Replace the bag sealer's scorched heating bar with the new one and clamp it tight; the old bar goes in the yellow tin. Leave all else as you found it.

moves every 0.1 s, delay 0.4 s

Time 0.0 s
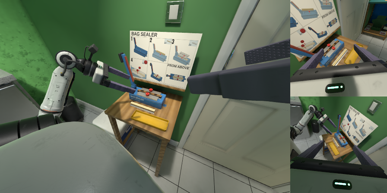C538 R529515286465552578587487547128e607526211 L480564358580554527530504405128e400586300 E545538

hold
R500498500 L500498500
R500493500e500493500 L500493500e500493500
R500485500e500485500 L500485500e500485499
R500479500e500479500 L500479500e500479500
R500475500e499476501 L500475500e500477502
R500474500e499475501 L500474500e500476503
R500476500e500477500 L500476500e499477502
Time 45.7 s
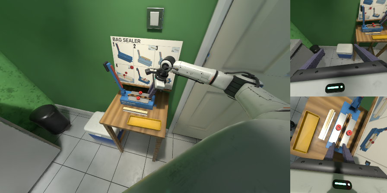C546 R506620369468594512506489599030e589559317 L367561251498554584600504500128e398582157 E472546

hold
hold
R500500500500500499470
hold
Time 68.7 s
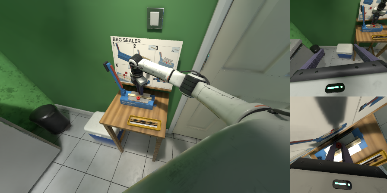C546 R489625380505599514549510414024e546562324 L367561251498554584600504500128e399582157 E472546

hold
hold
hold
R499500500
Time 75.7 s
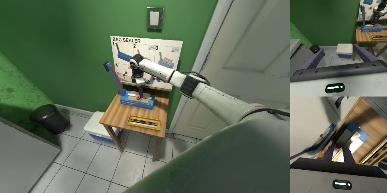C546 R489624380503599515537513408034e547562324 L367561251498554584600504500128e398582157 E472546

R500500500496442491500
R500500500495442492500
R501500500496443492500
R500500500496442492500
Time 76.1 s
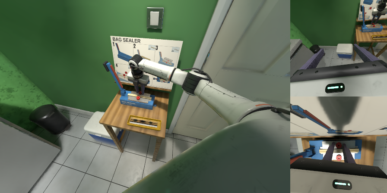C546 R489625380504598517596501471034e548559326 L367561251498554584600504500128e398582157 E472546

R500500500497442492500
R499499501497442493500
R500500500497442493500
R500500500498442493500
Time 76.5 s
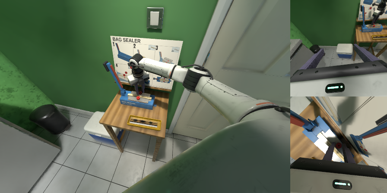C546 R489624380503599515583489555034e548556327 L367561251498554584600504500128e398582157 E472546

R500500500499442492500
R500500500499442492500
R500500500498442493500
R500499500498443493500
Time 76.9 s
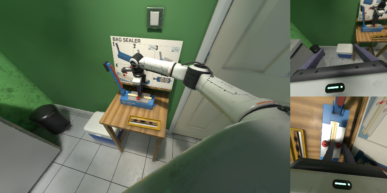C546 R489625380503599513508487599034e548553327 L367561251498554584600504500128e398582157 E472546

R500500500498443492500
R500500500498442492500
R500500500498442492500
R500500500499446493466
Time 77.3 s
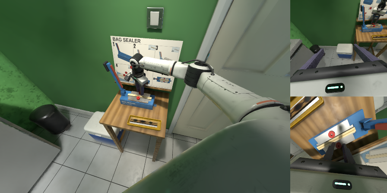C546 R489625380503599513428493569034e548551328 L367561251498554584600504500128e398582157 E472546

R500500500499466496500
hold
hold
hold
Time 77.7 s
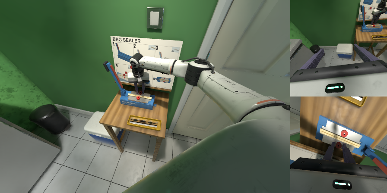C546 R489624380503599513401505488034e548549328 L367561251498554584600504500128e398582157 E472546

hold
R500500500500504500500
R500500500501524503500
R500500500502547506500
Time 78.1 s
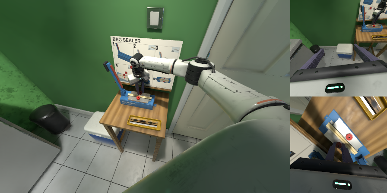C546 R489624380503599513409508460024e548549328 L367561251498554584600504500128e398582157 E472546

R500500500502557508500e502508498
R500501500502558509500
R500501500502558509500
R500501500502558508500
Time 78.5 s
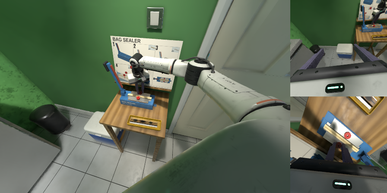C546 R489624380504599513401506484024e548549328 L367561251498554584600504500128e398582157 E472546

R500501500502558508500
R500500500503558509500
R500500500503558509500
R500500500503558508500
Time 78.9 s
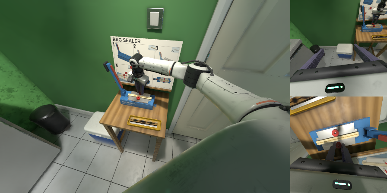C546 R489625380504599513425494566024e548552327 L367561251498554584600504500128e399582157 E472546

R500501500503559507500
R500501500503559508500
R500501500504558508500
R500501500505558508500
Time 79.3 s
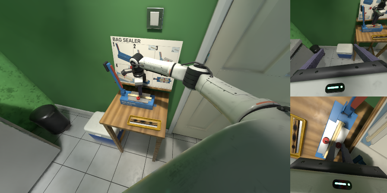C546 R489625380503599512505488599024e547554327 L367561251498554584600504500128e399582157 E472546

R500501500505558508500
R500501500505558508500
R500501500504558509500
R500501500503558511500
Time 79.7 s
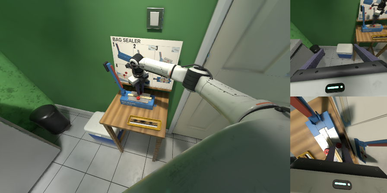C546 R489625380503599514581489558024e548556327 L367561251498554584600504500128e398582157 E472546

R500501500502558511500
R500500500501558511500
R500500500501558511500e498510496
R500500500501554510500
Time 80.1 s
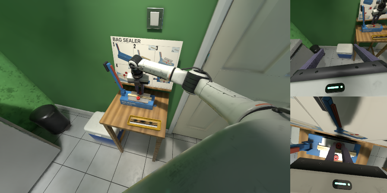C546 R489625380505598518596500473023e548559326 L367561251498554584600504500128e399582157 E472546

R500500500501535506500
hold
hold
hold
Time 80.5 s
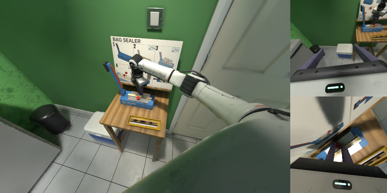C546 R489625380504599514542511410024e546562324 L367561251498554584600504500128e399583157 E472546

R500500500501502501512
hold
hold
hold
hold
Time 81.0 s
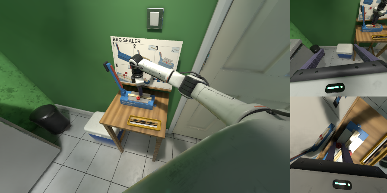C546 R489625380504599514523513404024e545563324 L367561251498554584600504500128e399583157 E472546

hold
R500498500500488498500
R500494500501465494500
R499490500501450491500
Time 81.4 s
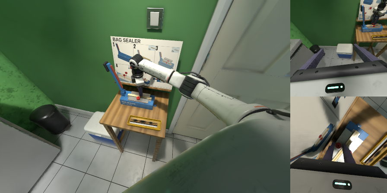C546 R489625380504599514522513403036e546563324 L367561251498554584600504500128e399583157 E472546

R500490500500445490500
R500492498499445490500
R499494496498445490500
R498495495498445490500
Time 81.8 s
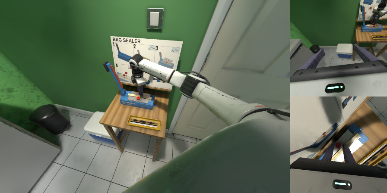C546 R489624380504599516545513412036e547562324 L367561251498554584600504500128e399583157 E472546

R499497494497445490500
R498498493496444490500
R498499492496444491500
R498499491495445491500
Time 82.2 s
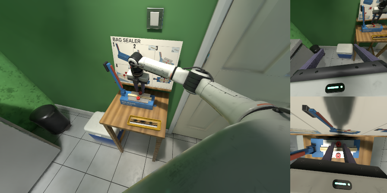C546 R489620379504598519597501475036e549558326 L367561251498554584600504500128e399583157 E472546

R498499491495445492500
R497500491495444492500
R498500491496444493500
R498500491496444494500
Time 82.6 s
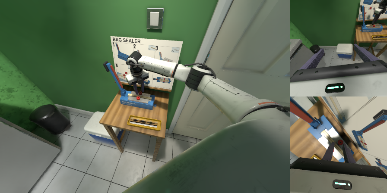C546 R488619376504598517582487556036e551555327 L367561251498554584600504500128e399583157 E472546

R498501491496444494500
R498502492496444495500
R498502493496444495500
R499502494496444496500
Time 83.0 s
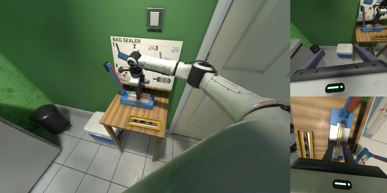C546 R487619372503599513510486599036e552552328 L367561251498554584600504500128e399583157 E472546

R498503494496444496500
R499506496496444497500
R499508497496444498500
R500509499497444499500
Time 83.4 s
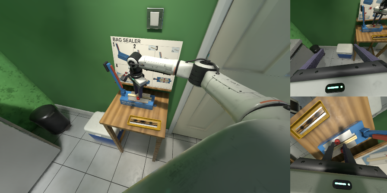C546 R486620368501600509431494572036e552550328 L367561251498554584600504500128e399583157 E472546

R500510500497444499500
R500508500498457500500
R499504500499479500500
hold
